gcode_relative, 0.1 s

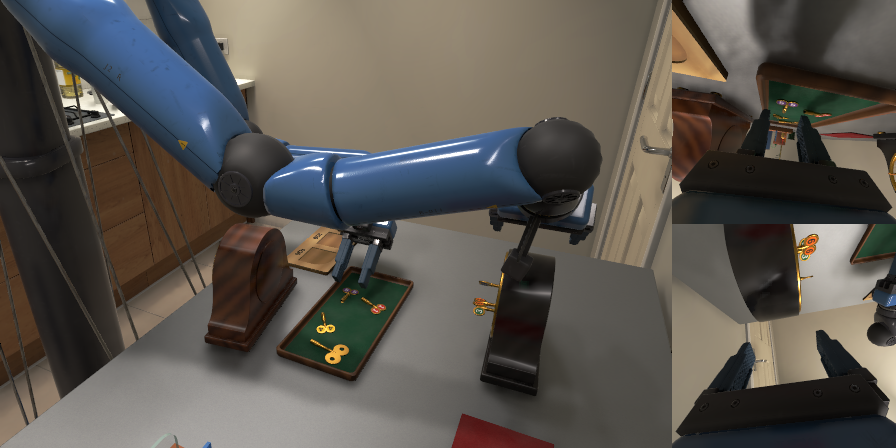R 710 -217 206, 26 72 -64, -94 34 0, 86. L 460 -90 36, -29 -73 -63, 93 -37 0, 39. Base. Camera 471 -820 493, -5 90 -44, 100 5 0

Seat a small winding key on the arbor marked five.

T2 G91 G1 X0.3 Y-1.1 Z-4.2
